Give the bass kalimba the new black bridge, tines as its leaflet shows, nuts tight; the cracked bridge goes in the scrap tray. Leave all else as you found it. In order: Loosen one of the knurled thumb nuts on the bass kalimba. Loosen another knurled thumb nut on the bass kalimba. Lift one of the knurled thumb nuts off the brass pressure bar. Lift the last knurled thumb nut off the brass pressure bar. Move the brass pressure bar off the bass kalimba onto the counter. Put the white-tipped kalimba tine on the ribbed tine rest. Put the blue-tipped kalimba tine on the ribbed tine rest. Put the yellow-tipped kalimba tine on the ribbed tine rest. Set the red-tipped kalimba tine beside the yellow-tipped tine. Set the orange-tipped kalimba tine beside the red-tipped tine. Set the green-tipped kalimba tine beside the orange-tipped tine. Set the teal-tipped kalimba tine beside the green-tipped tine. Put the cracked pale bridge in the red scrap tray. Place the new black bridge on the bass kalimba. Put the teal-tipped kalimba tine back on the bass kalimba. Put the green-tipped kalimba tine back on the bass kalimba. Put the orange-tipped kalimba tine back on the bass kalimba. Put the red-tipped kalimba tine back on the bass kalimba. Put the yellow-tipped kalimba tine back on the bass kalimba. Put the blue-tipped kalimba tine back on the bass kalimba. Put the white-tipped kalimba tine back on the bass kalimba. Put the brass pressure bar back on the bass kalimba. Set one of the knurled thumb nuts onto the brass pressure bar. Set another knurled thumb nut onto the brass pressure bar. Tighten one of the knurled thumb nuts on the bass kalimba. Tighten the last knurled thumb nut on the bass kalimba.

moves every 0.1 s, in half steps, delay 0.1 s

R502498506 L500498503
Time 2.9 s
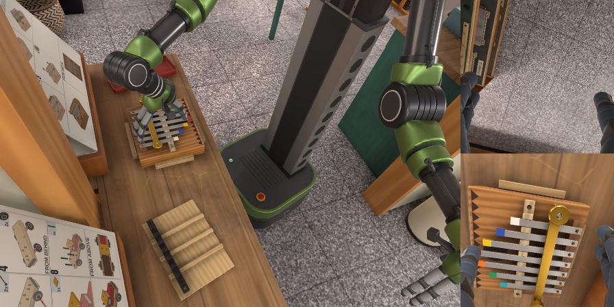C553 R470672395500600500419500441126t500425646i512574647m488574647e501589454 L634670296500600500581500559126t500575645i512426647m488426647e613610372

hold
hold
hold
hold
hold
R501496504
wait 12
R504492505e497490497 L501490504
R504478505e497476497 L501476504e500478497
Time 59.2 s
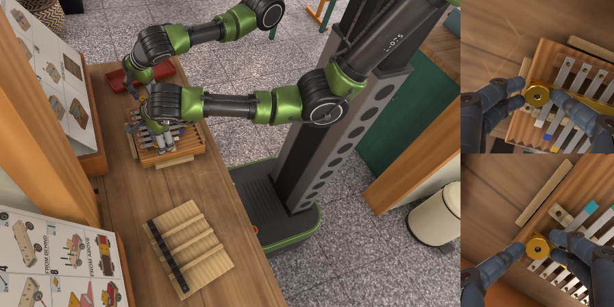C553 R450680428501600499588499453029t500476645i512523647m488522646e537618469 L468681385500600499447501585029t500525645i512478646m488478646e564615376

R502496501502624501500t500499500 L503496502503624500500
R503496500503624500500 L502496501501624498500
R504496501501620498500t500503500i500495499m500496500 L503496502501620498500t500497500i500503500m500504500
R504498501501604498500t500511500i500488499m500488500 L503496502501606498500t500489500i500511500m500511500
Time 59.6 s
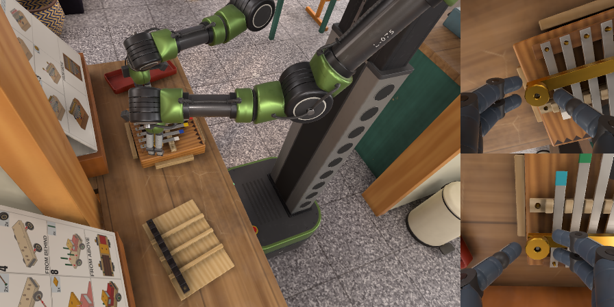C553 R450680428500600499540500408035t500473645i512525647m488525646e528615463 L468681385500600499511501599035t500527645i512475646m488475646e552610374

R503498502501580498500i500489500 L503496502501580498500m500511500
R502498501501536498500t500501500i500499500m500499500 L503496502501536498500t500491500i500504500m500505500
R503498500501488498500t500503498i500499499m500500499 L503498500501488498500t500501500m500501500
R503498500500442500500t500508496i500495497m500496497 L503498500500442500500t500496498i500504498m500504498
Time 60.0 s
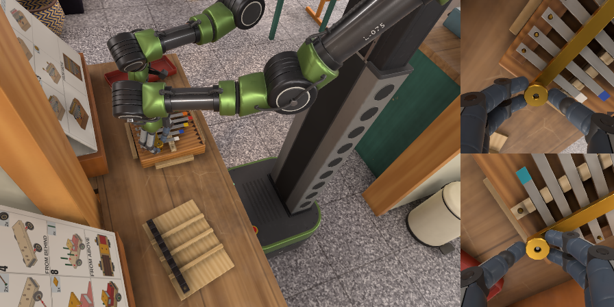C553 R450680429500600500493500400021t500479646i512517647m488517647e521612459 L468681385500600500556500583021t500520646i512482647m488482647e544606375

R503498500500408500500t500507497i500495498m500496498 L501498498500408500500t500491496i500509497m500509497
R501496498500388500500t500504499i500497499m500498499 L503498500500388500500t500487495i500510497m500511496
R501496498500380500500t500505498i500496499m500498499 L502498501500380500500i500508497
R501496498499376502500t500507498i500495498m500497499 L502498501502376501500
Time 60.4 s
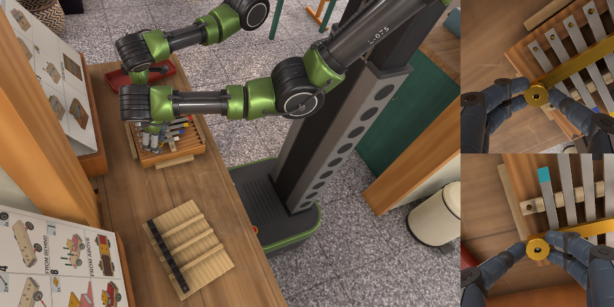C553 R450681429501600500531500405020t500480644i512517646m488517646e526614461 L468681385500600500521500598019t500519645i512483646m488483646e550609374

R500496497500376503500t500508497i500494498m500496498 L500496500502376501500i500508498
R500496497500374503500t500509497i500493498m500495499 L500496500500376503500
R500496497500374503500i500494498 L500496500500376503500
R500496497498374503500t500511497i500492498m500494499 L501498498500376503500
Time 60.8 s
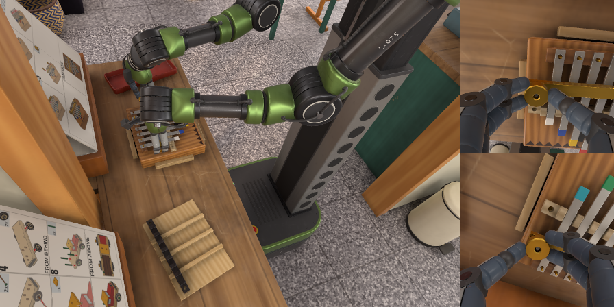C553 R450681428501600500583499444020t500480644i512517646m488517645e535617468 L468681385501600500456501590019t500519645i512483646m488483646e561614375

R500496497498378503500m500493498 L501498498500378503500
R500496497498394503500 L501496498500394503500
R500496497498420503500t500508498i500493498m500495499 L500496500499418504500t500491497i500506498m500507498
R500496497498466503500t500502499i500498499m500498499 L500498500499466504500t500497499i500502499m500503499
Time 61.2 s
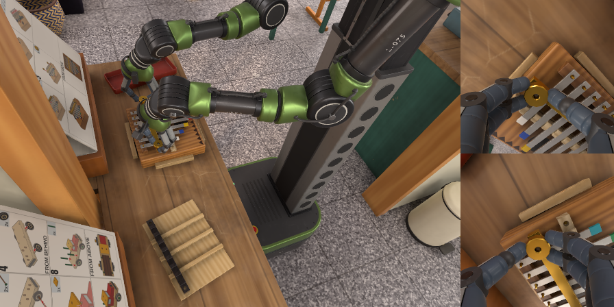C553 R450681428501600501600499506019t500481645i512517646m488517646e541619473 L468681385501600500410501544019t500519645i512483646m488483646e569617377

R501496498499512502500t500499500i500500499m500501500 L500498500499512502500t500501500i500499500m500499500
R501498498499558502500t500497500i500501500m500502500 L502498501500558500500t500502500i500498500m500498500
R502498501500592500500t500496500i500502500m500503500 L503498500500592500500t500503500i500497500m500497500
R502500501502612501500t500496500i500504500m500504500 L503498500500612500500t500504500i500496500m500496500
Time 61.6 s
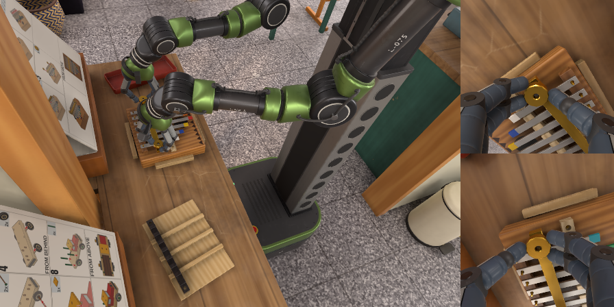C553 R450680428501600500599499513023t500479645i512519646m488518646e542619474 L468680385500600500408500539022t500521645i512481647m488481647e570617378

R500498503502622501500t500497500 L502498501502620501500t500506500i500494500m500494500
R502498501502624501500i500504500m500504500 L500496503502622501500
R500496503502624501500t500499500i500503500m500504500 L502498504502624501500t500502500
R500496503502624501500t500499500 L502498501503624500500
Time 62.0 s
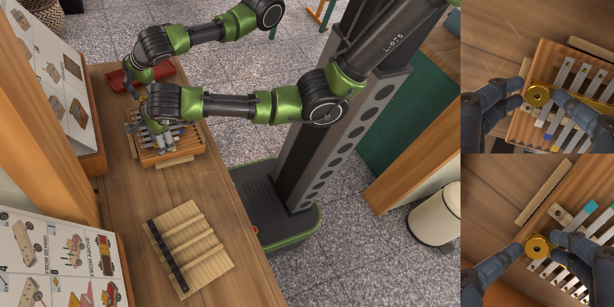C553 R450681428501600499584499446031t500475645i512523646m488523646e535617468 L468681385500600499454501589034t500527645i512476647m488476647e561614375

R500496503502624501500 L503498502503624500500
R502498501503624500500i500501500 L503496500503624500500
R504498501503620500500t500503500i500496500m500496500 L504496501501620498500t500497501i500504500m500505500
R503496502503604500500t500511500i500489500m500489500 L504496501501604498500t500489501i500512500m500512500
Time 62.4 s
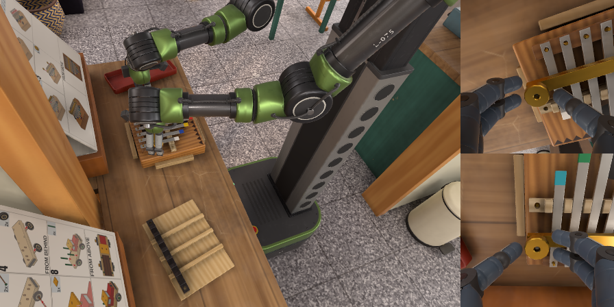C553 R450681428500600499540499408033t500474645i512525646m488525646e528615463 L468681385500600500511501599035t500527645i512475647m488475647e552610374

R503496502503580500500m500489500 L503496502501580498500t500489500i500511500
R503496502501536498500t500500499i500500499m500501500 L503496502501534498500t500497499i500503499m500503499
R503498500501488498500t500502498i500500499m500501499 L502498501500488500500t500494497i500505498m500504498
R503498500500442500500t500507496i500496497m500497497 L502498501500442500500t500489495i500508496m500508496
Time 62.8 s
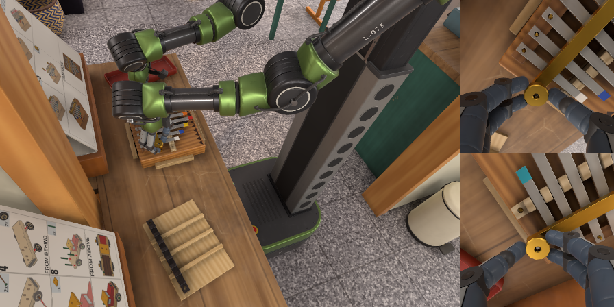C553 R450680429500600500493500400023t500479645i512519646m488519647e521612459 L468681385500600500555500583021t500520646i512481647m488482647e544606375

R503498500500408500500t500510496i500494497m500494497 L502498501500408500500t500492497i500507498m500507498
R501498498500388500500t500511497i500492498m500493498 L502496501500388500500t500492498i500507498m500507498
R500496497500380500500i500494499 L500496500500380500500t500492498m500507498
R500496497500376500500 L500498500502378501500t500491497i500508497m500508497
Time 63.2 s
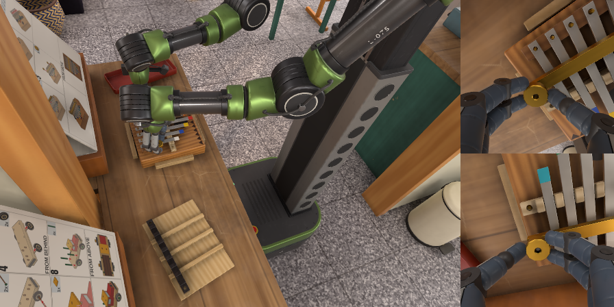C553 R450681429500600500531500405020t500480644i512517645m488517645e526614462 L468681385500600500520500598019t500519645i512482646m488483646e550609375

R500496497499374502500 L501498498502378501500t500489496i500509497m500509497
R500498497499374502500 L501498498500376503500t500488496i500510497m500510497
R500498497499374504500 L501498498500376503500
R501498496499376504500 L500498500500376503500m500509497
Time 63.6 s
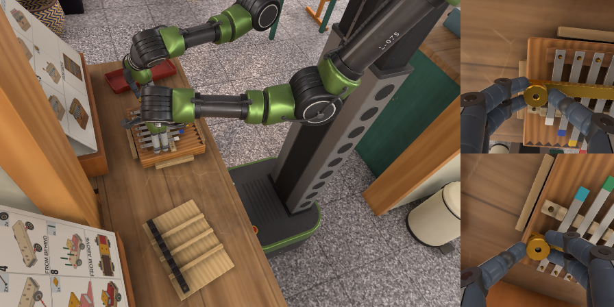C553 R450680429502600500583499444019t500481644i512517646m488517645e535617468 L468681385501600500455501589019t500519645i512483646m488483646e561614375

R501496496498378503500 L501498498500380503500
R501496496498394503500 L500496500500396503500
R500494497498416503500 L500494500500418503500
R500492497498446503500 L500494500500448503500
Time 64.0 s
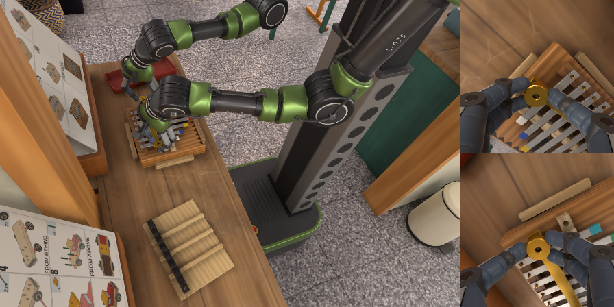C553 R450680428501600501599499512019t500481644i512517646m488517645e542619474 L468680385501600500408501539019t500519645i512483646m488483646e570617378

R502492497t500511497i500492498m500492498 L501492498
R502492497 L503492500
R502492497 L503492500500496500500
hold
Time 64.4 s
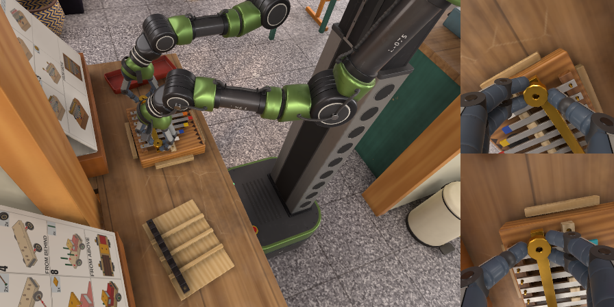C553 R450680428500600500596500529019t500482645i512518646m488518646e543619475 L468680385500600500403500523019t500519645i512483647m488483646e571617378

hold
hold
hold
R501490498 L503492500
R503484500 L503486500
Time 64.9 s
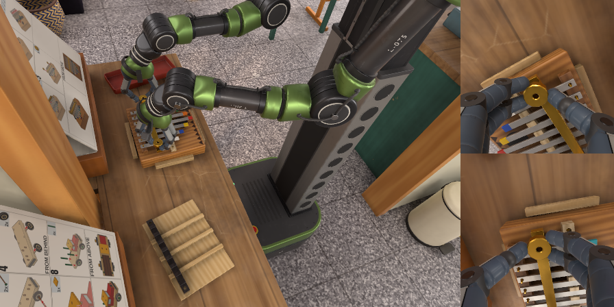C553 R450679428500600500596500530019t500482645i512518646m488518646e543619475 L468679385500600500402500522019t500519645i512483647m488483646e571617378

R504478501 L506480499
R510478500500500500500 L509480502500502500500
R525482506500498500500 L526484509500510500500
R547488514500496500500 L545490520500516500500
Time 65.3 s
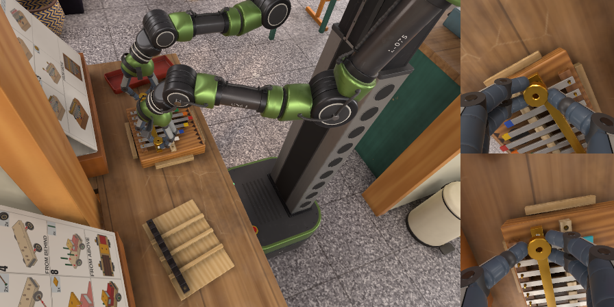C553 R450676428500600500596500529019t500482645i512518646m488518646e543619475 L468677385500600500403500523019t500519645i512483647m488483646e572617378

R575500523500494500500 L572500533500526500500
R599512531500492500500 L592512543500534500500
R614526534500490500500 L608526550500540500500
R614534534500490500500 L608534550500540500500
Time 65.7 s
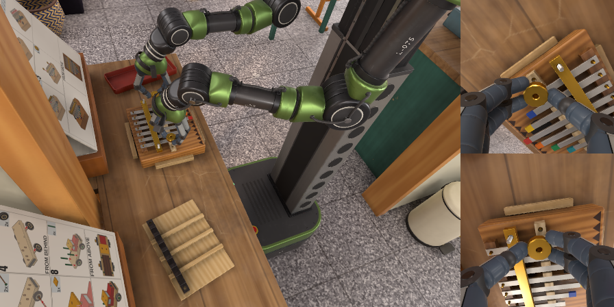C553 R461677432500600500595500533019t500482645i512518646m488518646e552620480 L479677390500600500407500536019t500519645i512483647m488483646e580619378

R596540528500492500500 L591540542500534500500
R572542523500494500500 L566540531500526500500
R544542515 L541542518501516498500
R522538507 L520540510
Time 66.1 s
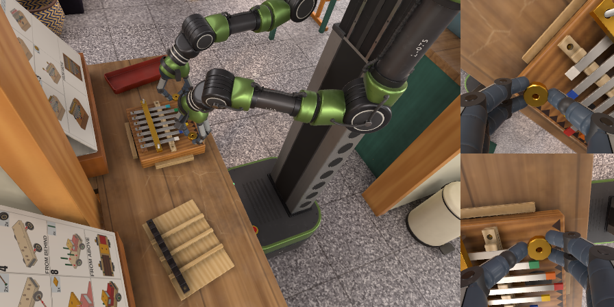C553 R476683436500600500593501537019t500482645i512518646m488518646e565619488 L492683397500600499415500552019t500519645i512483647m488483646e592620378

R510526503 L510528503
R504514501 L504514501
hold
hold
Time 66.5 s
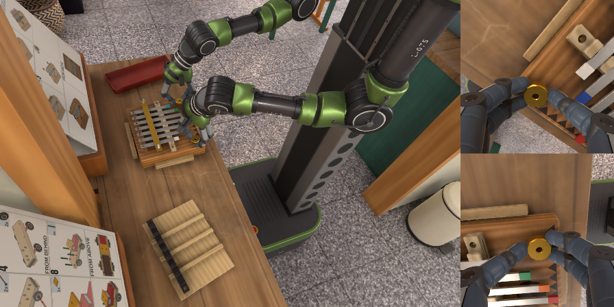C553 R478687437500600500593500537019t500482645i512518646m488518646e566618489 L494688397500600500416500554019t500519645i512483647m488483646e594620377

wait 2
Lt500489496i500511496
hold
R502500501 L502500501
R502502501 L500500503
hold
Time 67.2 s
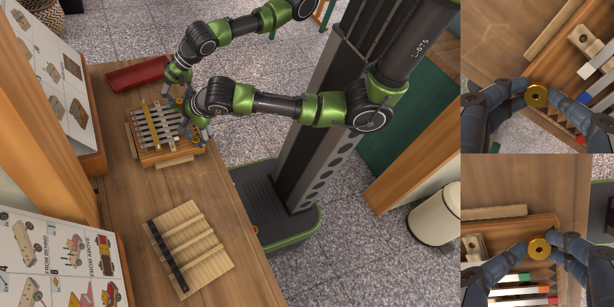C553 R478687437500600500593500537019t500482645i512518646m488518646e566618489 L494688397500600500416500554019t500519645i512483646m488483646e594620377

Ri500491497m500490497
hold
hold
Rt500505498i500496498m500495498 Lt500495498i500505498m500505498
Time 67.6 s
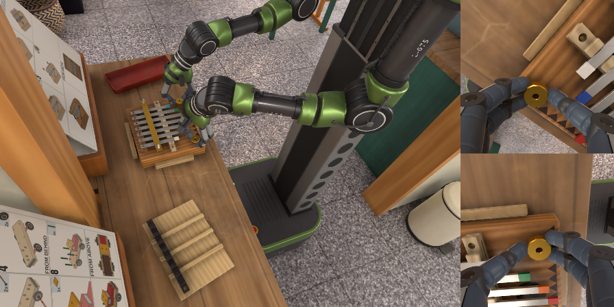C553 R478688437500600500593500537019t500482645i512517646m488518646e566618489 L494688398500600500416500554019t500519645i512483646m488483646e593620377

Rt500501500i500500501m500501500 Lt500501500i500501500m500501500
Rt500499500i500502500m500502500 Lt500501500i500498500m500498500
Rt500498500i500503500m500503500 Lt500502500i500497500m500497500
Rt500496500i500504500m500504500 Lt500503500i500496500m500496500
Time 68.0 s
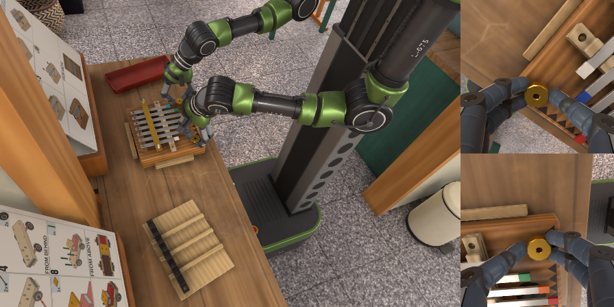C553 R478688437500600500593500537021t500481645i512518646m488519646e566618489 L494688398500600500416500554021t500521645i512482647m488483647e593620378

Rt500494500i500507500m500505500 Lt500506500i500493500m500493500
Rt500493500i500507500m500506500 Lt500507500i500493500m500493500
Rt500493501i500507501m500506501 Lt500507500i500493500m500494500
Rt500495501i500505501 Li500495500m500496500
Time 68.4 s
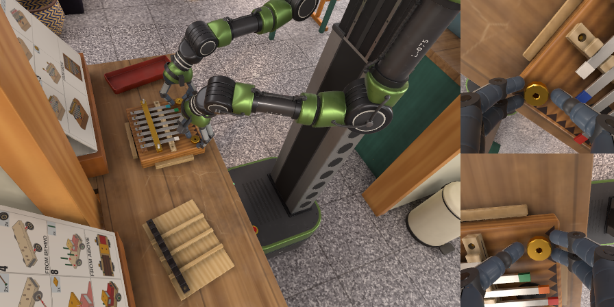C553 R478688437500600500593500537031t500476645i512523646m488524646e566618489 L494688398500600500416500554032t500525645i512476646m488477646e593620378

Rt500496501i500504501m500504501 Lt500503500i500499500m500497500
Rt500502500i500499500m500499500 Lt500499500i500502500m500501500
Rt500508498i500494499m500494499 Lt500493499i500506499m500506499
R503494500t500513497i500490498m500490498 L503490500t500487497i500510498m500510498
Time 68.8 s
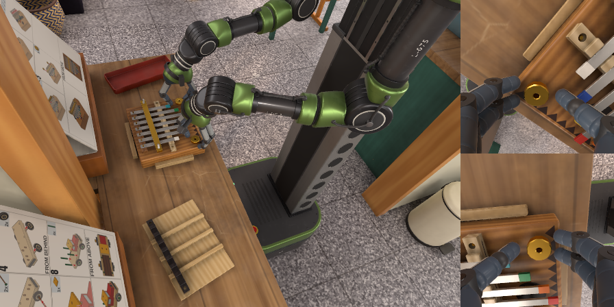C553 R478688437500600500593500537037t500472645i512526646m488526646e566618489 L494688398500600500416500554038t500529645i512473646m488474646e593620378

R501478498t500513496i500490497m500490497 L503474500t500487497i500509498m500510498
R496466489t500495502i500503501m500504501 L501452498t500503501i500497501m500496501
R486462475t500491503i500507502 L501430498t500508503
R471466451t500494503i500503502m500503502 L500426493499504502500
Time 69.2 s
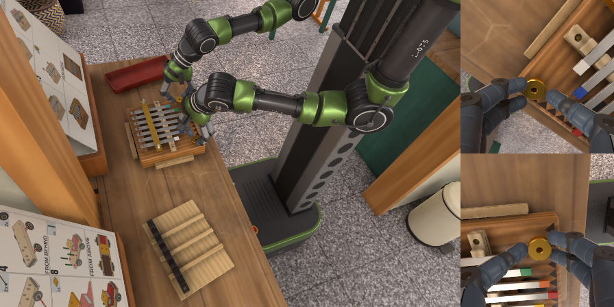C553 R477684436500600500593500537029t500477645i512523646m488523646e566619489 L494682398500600500416500554029t500523644i512477646m488478646e594620377

R456472428t500503500i500498500m500498500 L499436482500510500500t500504501
R445474410t500511497i500492498m500492498 L496458462500520500500t500501500
R437474396t500504499i500498500m500498500 L494476441500532500500
R437476394t500498500 L493486422500542500500
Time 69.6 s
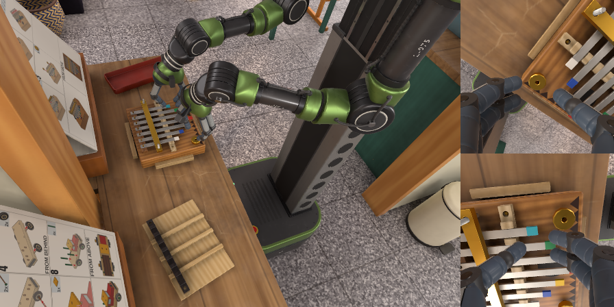C553 R469680423500600500593500537021t500482644i512519646m488520646e555620482 L493674393500600500421500561035t500527646i512475647m488475646e594620378

R441476402i500503501 L491488411500548500500
R453480418 L492488407500550500500
R465484439 L490486406500550500500
R477488461 L491488411500548500500
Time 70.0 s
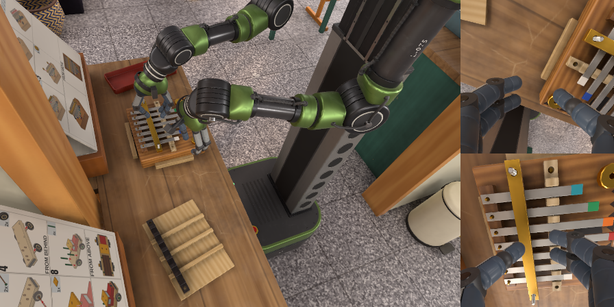C553 R461677410500600500593500537027t500477645i512522647m488521647e545619474 L492673381500600500437500577035t500527646i512475647m488474646e590620377

R488492479 L491488418500544500500
L494490434500538500500
L495490449500528500500
L498494466500520500500
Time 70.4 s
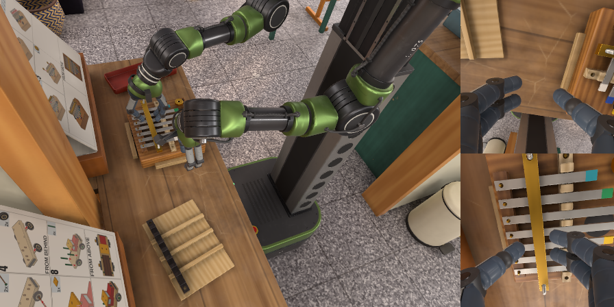C553 R459676406500600500593500537028t500477645i512522647m488521647e541619470 L490671368500600500456499590035t500527646i512475647m488474646e582619375

hold
hold
L501498498
hold
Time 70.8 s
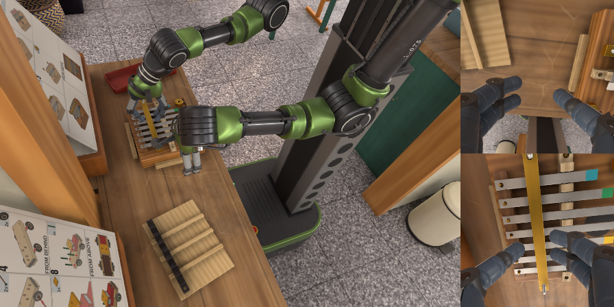C553 R459676406500600500593500537028t500477645i512522647m488521647e541619470 L490671365500600501463499593035t500527646i512475647m488474646e580619373

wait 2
R502510501501498498500
R502522501
R503532502
R503534502
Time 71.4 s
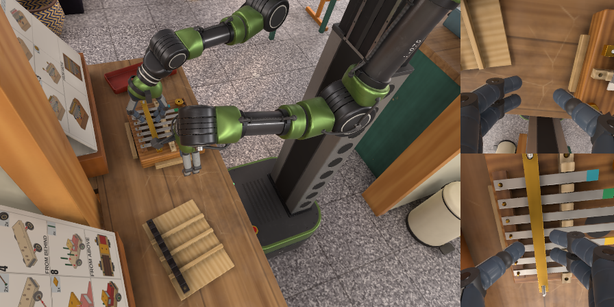C553 R459677406500600500593500538028t500477645i512522647m488521647e541618470 L490670365500600501463499593035t500527646i512475647m488474646e579619373

R502532501
R503528500
R503518500
R503510500
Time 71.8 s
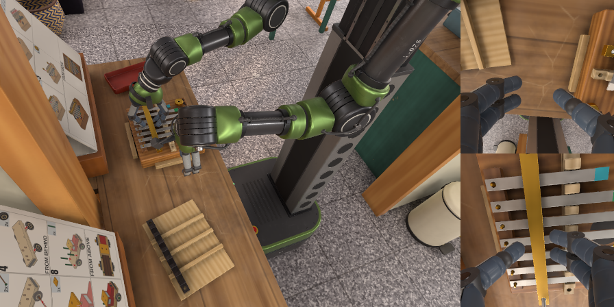C553 R459683406501600500593499538028t500477645i512522647m488521647e540618469 L490670365500600501463499593035t500527646i512475647m488474646e579619373

hold
R502502501t500503501i500496500m500496500
Rt500504501i500495500m500495500
Rt500504500i500495500m500495500
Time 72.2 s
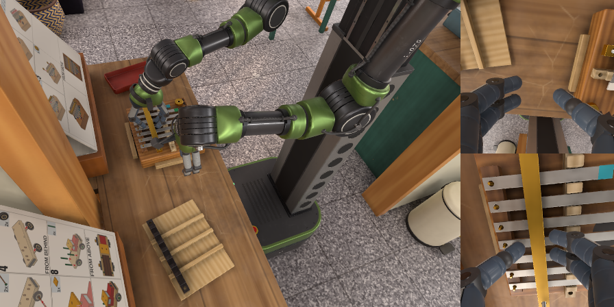C553 R459684406500600500593500538025t500478645i512521647m488520647e540618469 L490670365500600501463499593035t500527646i512475647m488474646e579619373

Rt500506500i500495500m500495500
Rt500506500i500495500m500495500
Ri500499500m500499500
Rt500505500i500501500m500501500
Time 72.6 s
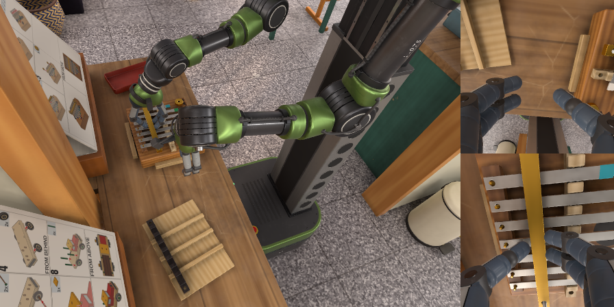C553 R459684406500600500593500538015t500484646i512516647m488516647e540618469 L490670365500600501463499593035t500527646i512475647m488474646e579619373

Rt500506500
Rt500507497i500493498m500493497
Rt500512494i500487496m500486495
Rt500517491i500482493m500481493
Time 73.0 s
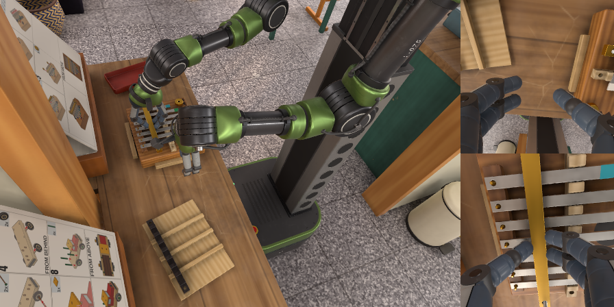C553 R459684406500600500593500538012t500487645i512516647m488516646e540618469 L490671365500600501463499593035t500527646i512475647m488474646e579619373

hold
Ri500485494m500484494
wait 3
R503498502
R503494502
R503490502
R502486501
R502482501
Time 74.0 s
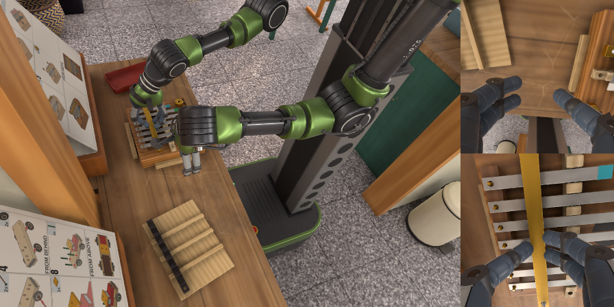C553 R459684406501600500593499538010t500487645i512514646m488514646e540618469 L490670365500600501463499593035t500527646i512475647m488474646e579619373

R502480501
R502480501
R500480500
R502480501
